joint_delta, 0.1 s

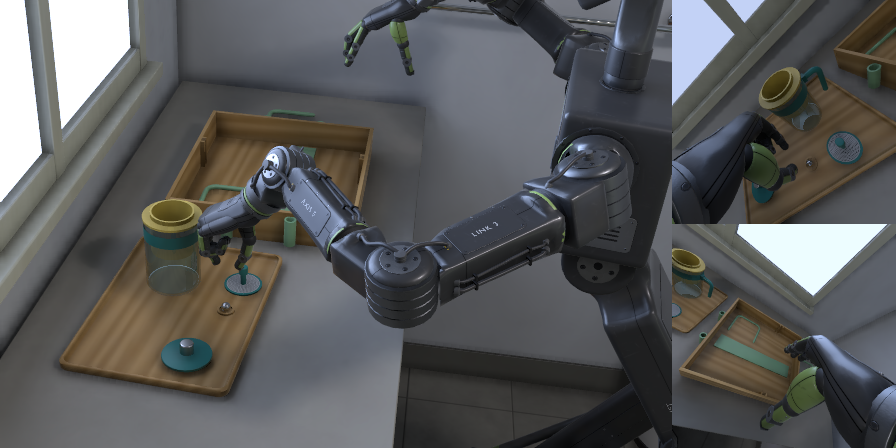R joints 98 55 -67 121 -105 97 -118, 447 -207 307, 0 0 -100, 100 0 0, 96, tips 15 -12 123, 21 106 124, 4 106 125, -13 107 122, -28 104 102. L joints 72 48 -73 96 50 -69 51, 584 230 110, 0 0 -100, -100 -1 0, 14, tips 15 -24 124, 16 -63 125, 6 -43 74, -10 -41 65, -21 -39 59. Torso joints 442. Camera 117 1432 991, 20 -83 -53, -96 -27 6

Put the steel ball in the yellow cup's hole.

R500500500501500500501500 L465496493489470532510489t501490499i501506499m500500498r500500498l500500498
